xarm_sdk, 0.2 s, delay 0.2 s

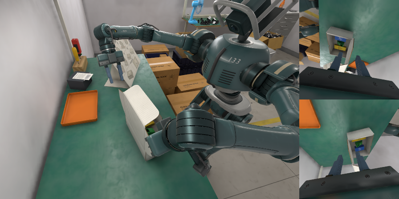R 571 -182 242, -1 50 -87, -100 0 2, 40. L 567 194 248, -3 -50 -87, 100 -1 -3, 40. Base. Camera 721 394 632, -38 -65 -66, -88 48 3
right.set_servo_cartesian([571.4, -181.7, 242.5, 178.8, 29.8, -90.6])
right.set_gripper_position(308)
left.set_servo_cartesian([567.4, 194.3, 247.8, -178.0, 29.9, 90.6])
left.set_gripper_position(309)
base.move(0.0, 0.0, 0.0)

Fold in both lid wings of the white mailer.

right.set_servo_cartesian([571.4, -182.1, 242.6, 178.8, 29.9, -90.6])
left.set_servo_cartesian([578.3, 200.4, 241.6, -177.8, 30.0, 90.9])
